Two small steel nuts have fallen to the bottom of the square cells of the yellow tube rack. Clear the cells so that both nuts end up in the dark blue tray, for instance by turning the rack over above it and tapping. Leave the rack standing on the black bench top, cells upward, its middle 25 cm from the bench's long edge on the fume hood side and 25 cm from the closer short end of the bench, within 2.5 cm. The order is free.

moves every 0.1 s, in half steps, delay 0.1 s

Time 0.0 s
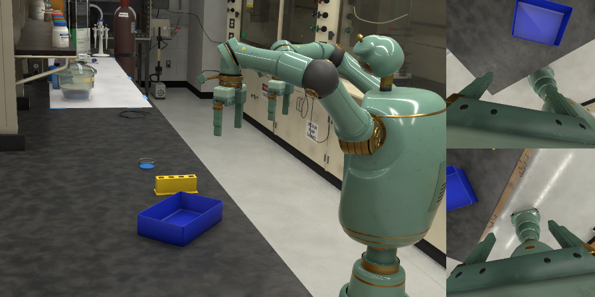C515 R556609763499600500549500587110e609560812 L510600667500600501548500588110e564552619

hold
R500506500 L500506500e494512497
R500520500e498516502 L500520502e491530496
R500538502e497528504 L500536502e491546496
R498546502e495538507 L498548500e487558493
R500548500e493540507 L498548500e487558491
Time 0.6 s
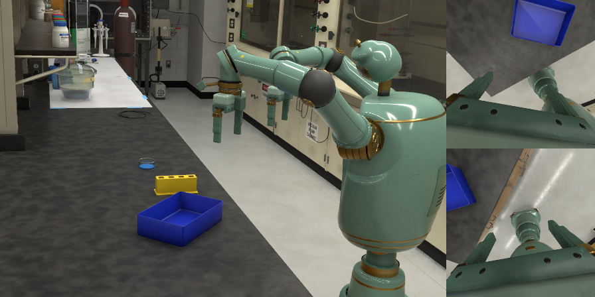C515 R556615763500600500549500587110e608563812 L510606667500600501548500588110e562558618

R502542498e495536507 L500542498e496544497
R502532498e495534505 L500536500e499534504
R504516499e497524504 L500522502e499524508
R502502500e502508500 Le499508506
hold
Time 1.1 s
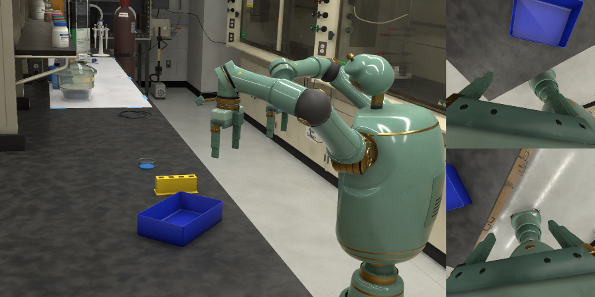C515 R556624763500600500549500587110e607573814 L509616668500600501548500588110e561570617

hold
hold
hold
Le494506499
Le489516496
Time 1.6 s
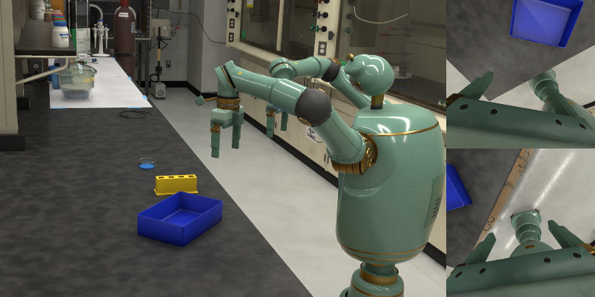C515 R556624763500600500549500587110e607573814 L509616668500600501548500588110e561570617

L502500498500500500491e485522493
L514506488508502500500e505528474
L533514474521508498500e544526451
L548520471531512498500e555552433
L544520482533512500500e550552442
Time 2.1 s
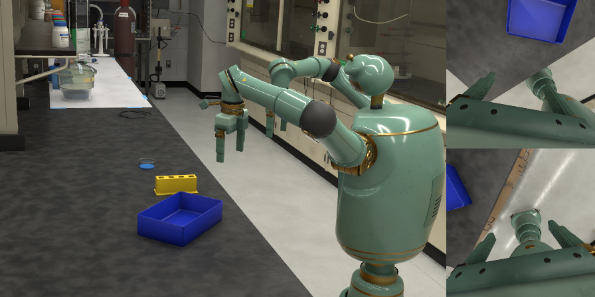C515 R556624763500600500549500587110e607573814 L514618664501599511552490585101e564576611

L523512494518508499500e530524471
L506504501504502499500e509502494
R502500502
hold
L503498496
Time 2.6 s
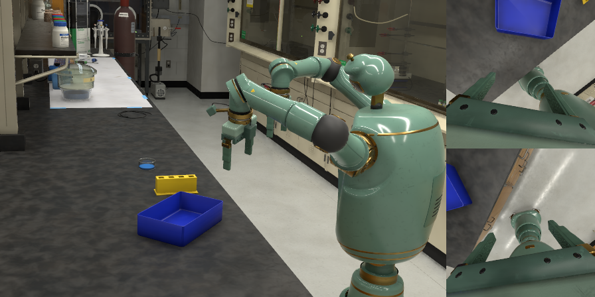C515 R556624763500600500549500587110e607573814 L518620663501597523555480581101e570583603

hold
hold
R500500502
L502502502502500500497
L509518508512500500500
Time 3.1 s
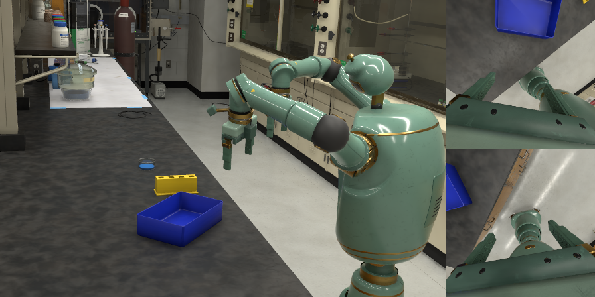C515 R556624763500600500549500587110e607573814 L518620663501597523555480581100e570583603

L517538519525498499500
L515556548535496500500
L512566578538494501500
L504562596534492502500
L494556605526490505500
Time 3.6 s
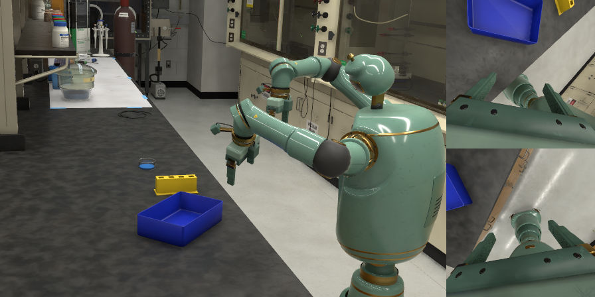C515 R556624763500600500549500587110e607573814 L521634676500587548552459575098e571597598

L487548610521490506500
L483542611517488507500
L479540612513486509500
L474536613510486510500
L472534613506486511500e418596588
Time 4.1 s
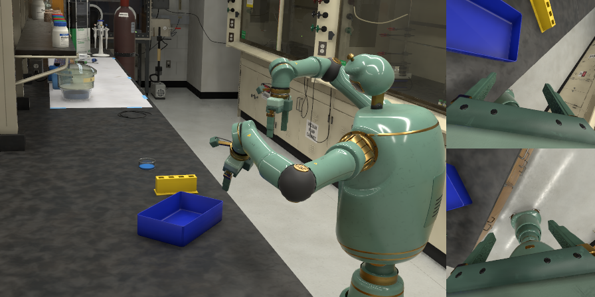C515 R556624763500600500549500587110e607573814 L516647706489578561547450573098e553616606

L471532610504486513500
L469530610501484515500
L467532610499484516500
L465532607497484518500
L462530605496482520500
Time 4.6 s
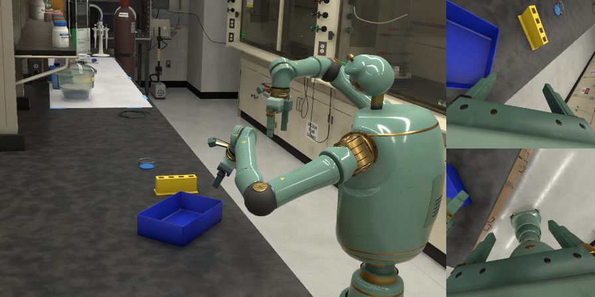C515 R556624763500600500549500587110e607573814 L508657737472576559544455578098e534638634

L460530604494482521500
L460532604489482524500
L456532602487480528500
L455532599484478530500
L453536595481478533500
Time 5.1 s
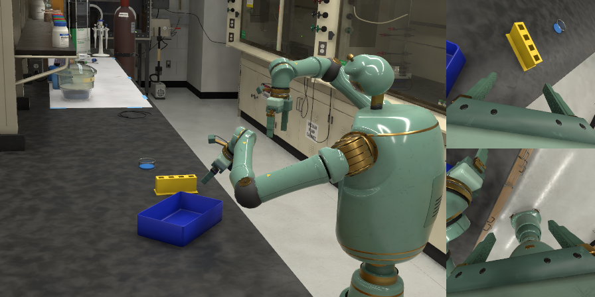C515 R556624763500600500549500587110e607573814 L496665767447572545538472588098e529647669

L453536587479478537500
L461528566479480535500
L474522542483486527500
L486512518489492514500
hold
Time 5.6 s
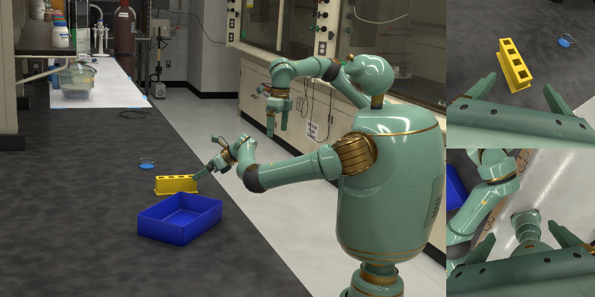C515 R556624763500600500549500587110e607573814 L487673786423560522527499596098e536646700

hold
hold
hold
hold
L473522503
L446542508500498502500e504486519
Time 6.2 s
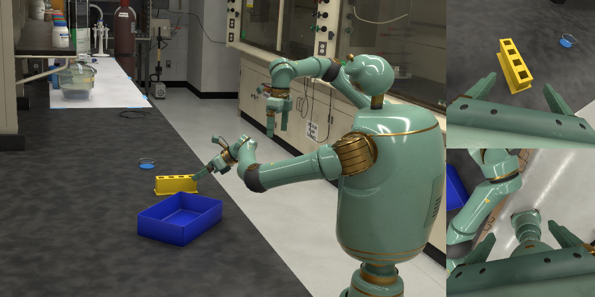C515 R556624763500600500549500587110e607573814 L486673786423560521526500596098e537646702

L437544510e509480528
L441536511
L451526509
L464516505500502500460
L483508503500502500460
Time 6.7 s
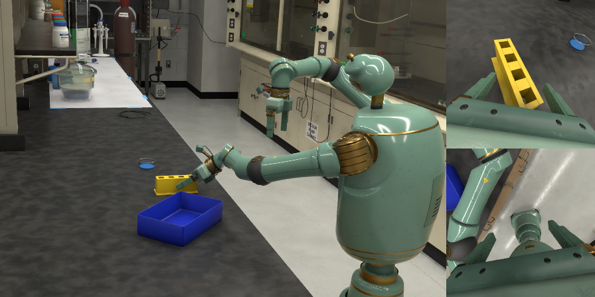C515 R556624763500600500549500587110e607573814 L471684788422559520525501597098e540642710

L496502501502500500460
L500500500502500500460
L500500498500500500460
L500500498500500500460
L502498500500500500460
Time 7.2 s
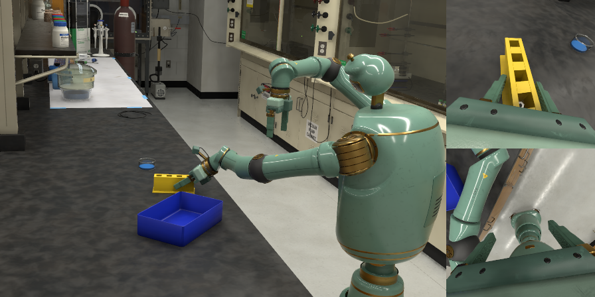C515 R556624763500600500549500587110e607573814 L469685789422559521526500597058e541641712

L502498500500500500465
L500494500
L499472496500492500500
L498448491500486500500
L496438487
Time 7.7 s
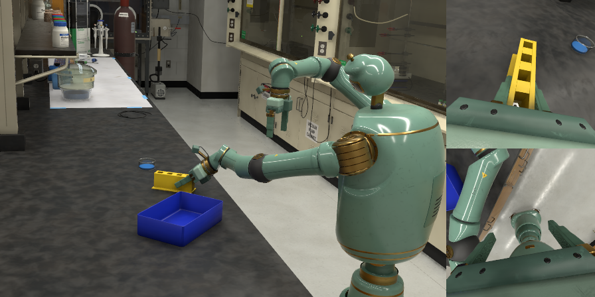C515 R556624763500600500549500587110e607573814 L468683788422559519523500597036e541640712

L495444485
L494464487500498500500
hold
hold
hold
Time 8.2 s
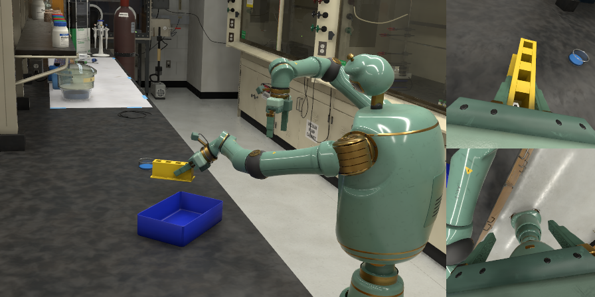C515 R556624763500600500549500587110e607573814 L467672785421560515519500598036e538637710

L505486462480508506500e477502461
L509472422461514511500
L508470396449516511500
L508468385443518512500
L508468381441518511500e467494404
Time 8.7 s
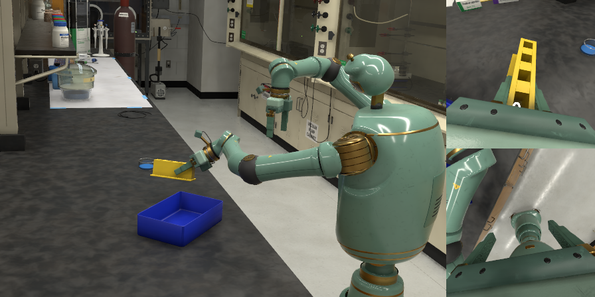C515 R556624763500600500549500587110e607573814 L469667771418557508527525593036e531638697

L507472379441516511500e473488407
L505474379439516511500e481486409
L505472379437516510500e489484408
L507474379435516510500e495482409
L506478383435514510500e498478412
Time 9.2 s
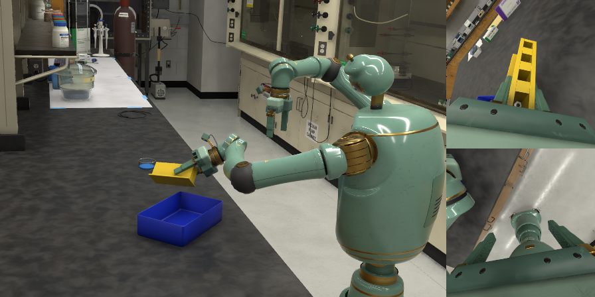C515 R556624763500600500549500587110e607573814 L470659739413548494536573558036e525636670

L503478389435514510500
L504480395433512508500
L504482403433510510500
L507484412433510510500
L506486424433508510500
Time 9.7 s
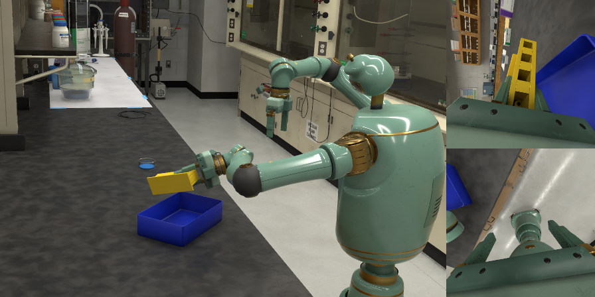C515 R556624763500600500549500587110e607573814 L471654709407532481533594498036e526630648

L504486434433506512500e511484463
L506488448433502512500e507488475
L507492461435500512500e505496487
L507494475434500514500
L506496489434498514500
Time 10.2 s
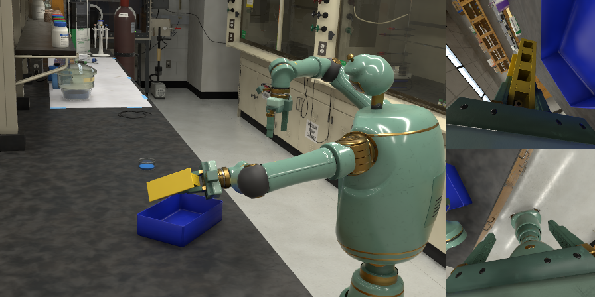C515 R556624763500600500549500587110e607573814 L473651693404507473523576439036e529627638

L507496503436496516500
L508494514442494517500
L507494516452494515500
L506496513465496512500
L503496507482498507500
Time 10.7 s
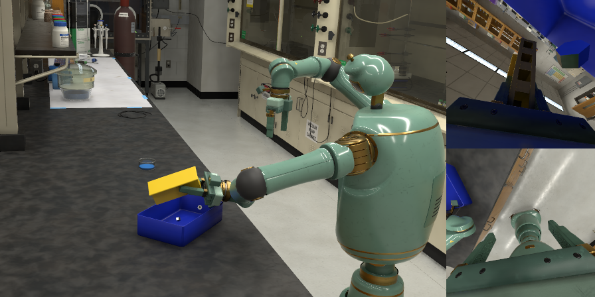C515 R556624763500600500549500587110e607573814 L475650694407477473519534408036e528631643

hold
hold
hold
hold
hold
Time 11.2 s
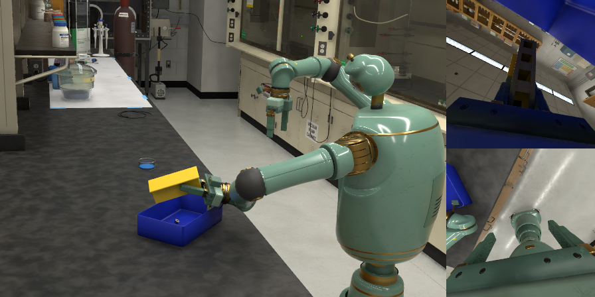C515 R556624763500600500549500587110e607573814 L475650695407472474519527405036e528632644

L502496498
hold
hold
hold
L504502476521506498500
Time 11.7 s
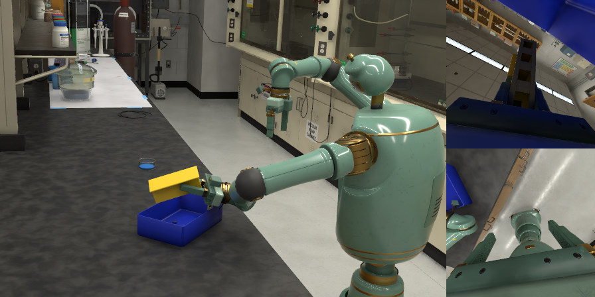C515 R556624763500600500549500587110e607573814 L475649695407472474519527406036e528632644

L509506451544512496500
L512510435556514494500
L511512429562516494500e532470427
L511514431566514494500
L513516433569512493500
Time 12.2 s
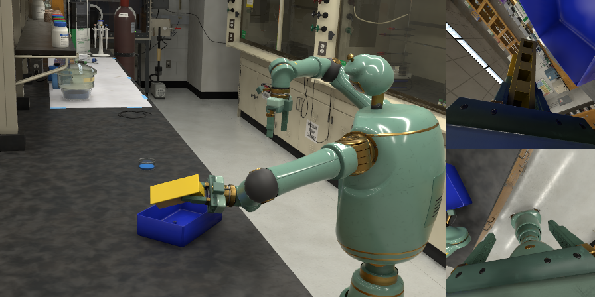C515 R556624763500600500549500587110e607573814 L477652680403488477509567426036e534627629

L514520436569510491500
L516520438567508490500
L517522442567506490500
L516522446567504488500
L518524448568502486500
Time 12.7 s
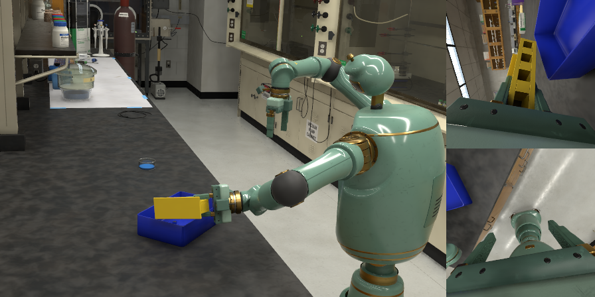C515 R556624763500600500549500587110e607573814 L481658662402510485513598482036e549621609

L521526453568500486500
L523526455566498484500
L524524458567496482500e577484460
L528524461567494480500
L529524463565494480500
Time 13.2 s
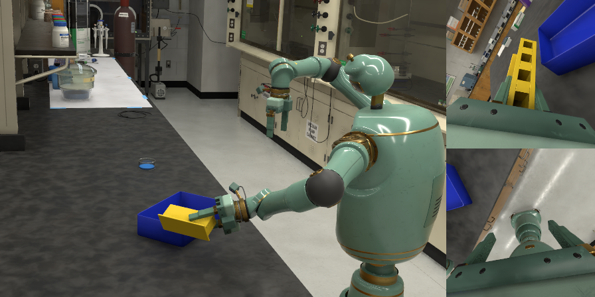C515 R556624763500600500549500587110e607573814 L487666650405531497526585545036e569615596

L529522463563492477500
L531522463564488475500
L533522466562486473500
L535522468556486472500
L533522468550488475500
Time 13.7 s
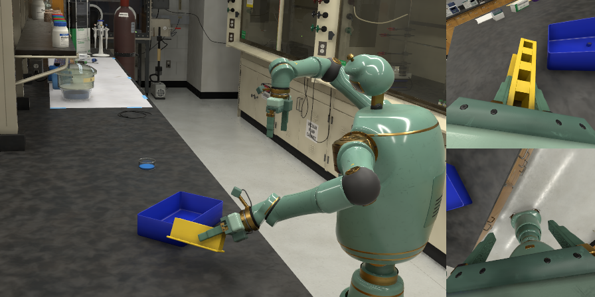C515 R556624763500600500549500587110e607573814 L495672639414549512533536587036e589611591

L530526469543488476500
L526534470532490480500
L519540475521492486500
L511540484509496494500
L505534493502498498500
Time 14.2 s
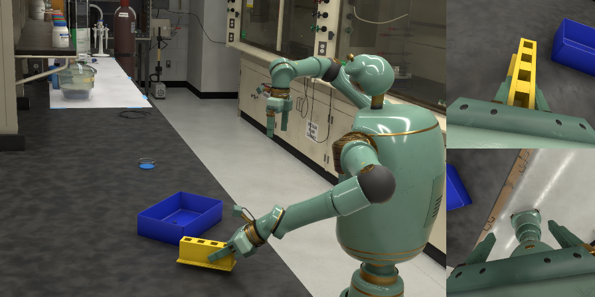C515 R556624763500600500549500587110e607573814 L502682631422559522527501596036e598609590

L504518499
L504506499
hold
hold
L500500500500500500500
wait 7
L500498500500500500532
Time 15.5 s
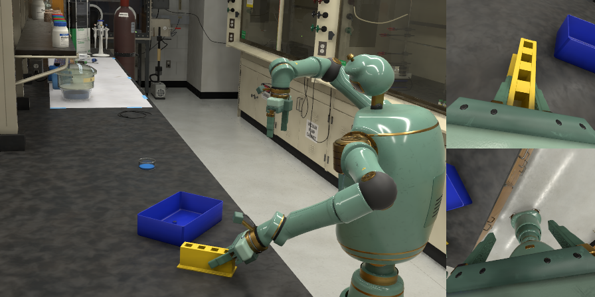C515 R556624763500600500549500587110e607573814 L502685631422558522527500596036e599614590

L500500500
hold
hold
hold
L511482498500500498500
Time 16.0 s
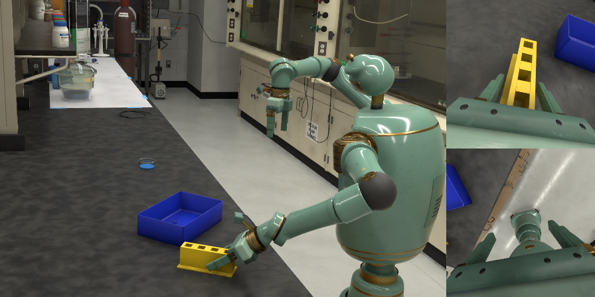C515 R556624763500600500549500587110e607573814 L502685631422558522527500596068e599614590

L526456493
L537432489500502498500
L541414487
L539416489500500500500
L532430492
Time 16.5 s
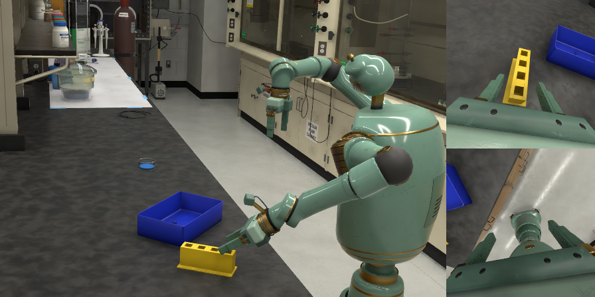C515 R556624763500600500549500587110e607573814 L509671629423559522528500596068e607598592

L521454496
L509480498
hold
hold
R497498495498502500500
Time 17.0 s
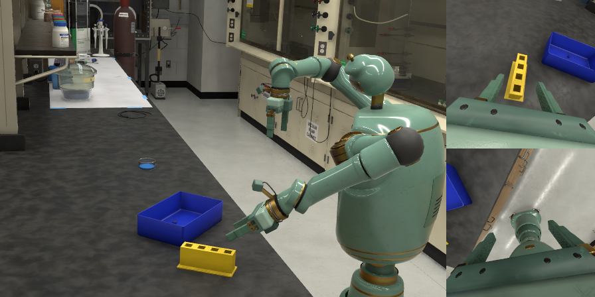C515 R556624763500600500549500587110e607573814 L514661627423559522527500596068e614587596

R479492474487510495500
R458484445476520489500
R436478421467530483500
R422472406459536480500
R419470401455538479500
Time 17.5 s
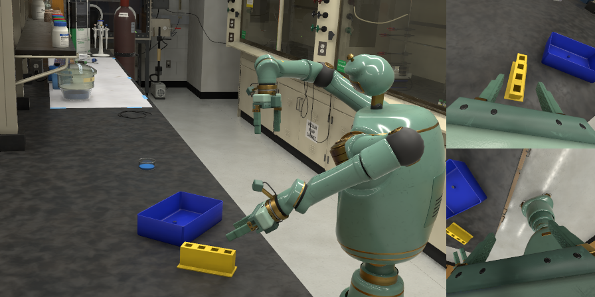C515 R544619749508597479564512576110e599577806 L514661627423559522527500596068e614587596

R420470405457538482500
R433476422464532485500
R452482444473524491500
R475490471486512497500
hold
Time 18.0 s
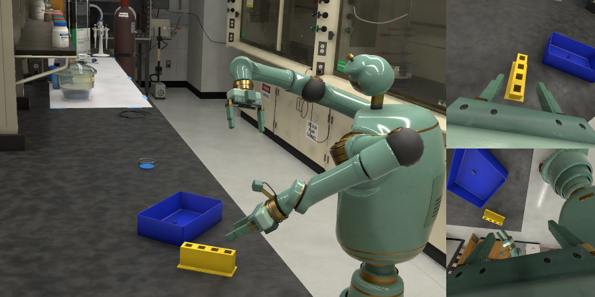C515 R527613729511584446585521549110e587587782 L514661627423559522527500596068e614587596

hold
hold
hold
hold
hold
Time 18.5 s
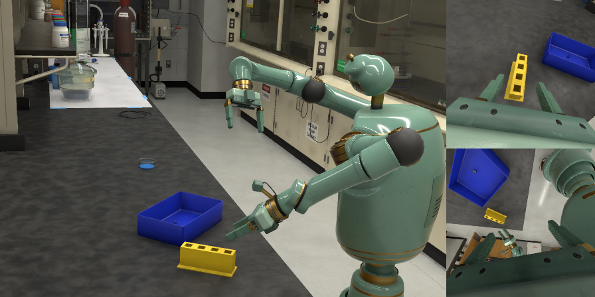C515 R527613728510583446585521549110e587587781 L514661627423559522527500596068e614587596

hold
hold
hold
hold
hold
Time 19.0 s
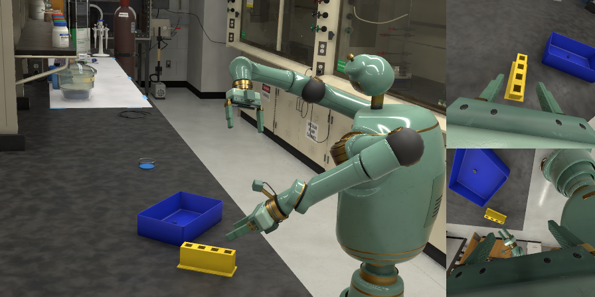C515 R527613728510583446585522549110e587587781 L514661627423559522527500596068e614587596

done
